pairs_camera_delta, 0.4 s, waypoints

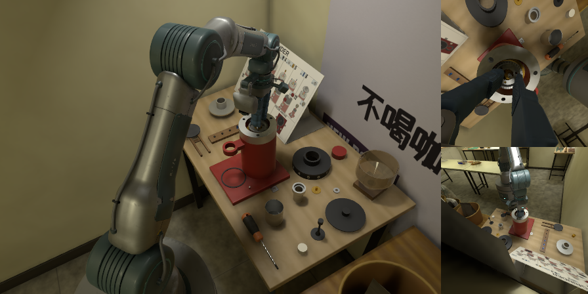R 115 -80 1072, 0 79 61, -51 53 -68, 22. Base. Camera 980, -10 -68 -73

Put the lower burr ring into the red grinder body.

position x=+2 y=+9 z=+10 rotation rx=+0.3 ry=-0.7 rz=-1.1
